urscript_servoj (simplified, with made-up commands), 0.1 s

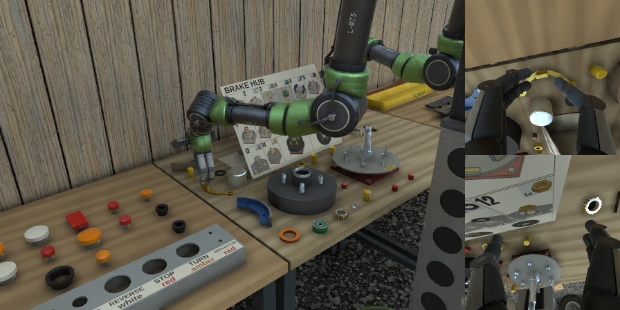R joints 5 -2 104 40 -96 100, 458 -184 127, 0 0 -100, -15 -99 0, 126, tips 0 -75 146, 12 74 147, -12 74 147. L joints 24 -2 91 29 -60 130, 485 352 54, 0 0 -100, 96 -30 0, 35, tips 0 27 146, 12 -25 146, -12 -25 146. Torso joints 805. Base. Camera -429 914 618, 73 -54 -43, -61 -79 -5
right: servoj([0.0921, -0.0377, 1.8072, 0.7014, -1.6809, 1.7462])
right: rq_move(0)
right: set_thumb([0.000, -0.075, 0.146])
right: set_index([0.012, 0.074, 0.147])
right: set_middle([-0.012, 0.074, 0.147])
left: servoj([0.4234, -0.0291, 1.5865, 0.5105, -1.0557, 2.2763])
left: rq_move(184)
left: set_thumb([0.000, 0.027, 0.146])
left: set_index([0.012, -0.025, 0.146])
left: set_middle([-0.012, -0.025, 0.146])
set_torso([0.805])
set_base([0.000, 0.000, 0.0000])

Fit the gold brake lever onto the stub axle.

left: servoj([0.4244, -0.0273, 1.5726, 0.5164, -1.0482, 2.2641])
left: rq_move(182)
left: set_thumb([0.000, 0.028, 0.145])
left: set_index([0.012, -0.026, 0.146])
left: set_middle([-0.012, -0.026, 0.146])
set_base([0.000, 0.000, 0.0002])
